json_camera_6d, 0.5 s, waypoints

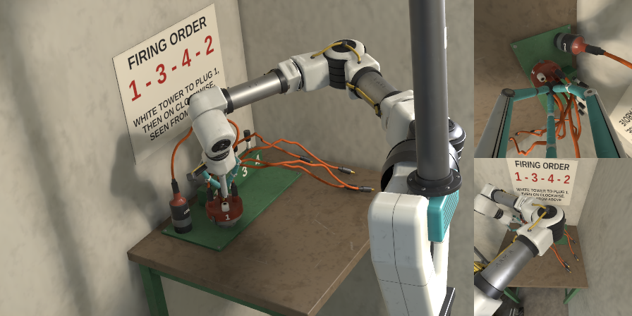R -37 69 1913, 5 43 90, -18 -88 43, 11, tips 0 -16 199, 11 0 198, -9 -1 199. Base. Camera 1125, -13 -87 -48
{"arm": {"position": [-0.037, 0.069, 1.913], "rotation": [-0.982, 0.185, -0.037, -0.183, -0.885, 0.428], "gripper": 0.011, "thumb": [0.000, -0.016, 0.199], "index": [0.011, 0.000, 0.198], "middle": [-0.009, -0.001, 0.199]}, "base": [0.000, 0.000, 0.000]}

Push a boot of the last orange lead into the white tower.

{"arm": {"position": [-0.038, 0.071, 1.914], "rotation": [-0.969, 0.249, -0.004, -0.223, -0.858, 0.462], "gripper": 0.000, "thumb": [0.000, -0.011, 0.198], "index": [-0.003, -0.007, 0.193], "middle": [0.007, -0.004, 0.193]}, "base": [0.000, 0.000, 0.000]}
